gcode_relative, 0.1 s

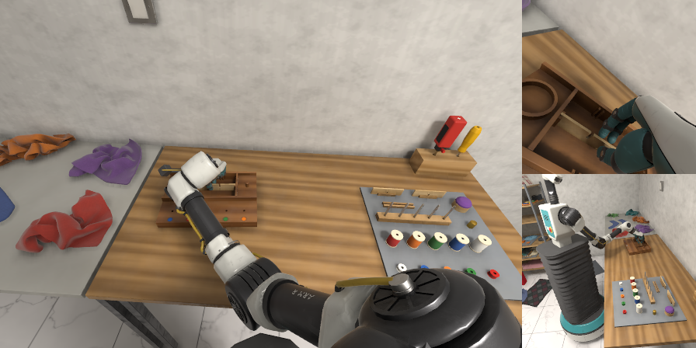R 625 -272 845, 8 -6 -99, 81 -58 10, 9, tips 15 35 125, 24 59 125, 6 60 125, -10 43 56, -22 42 51. Base. Head -37 43. Camera 76 -53 1453, 56 -44 -70, -60 -80 2

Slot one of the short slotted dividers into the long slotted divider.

G91 G1 X-0.6 Y0.5 Z9.3 A0.0 B0.0 C0.0 S17.6
M100 (ring) 0.0 0.7 3.5
M100 (little) -1.1 1.7 1.2
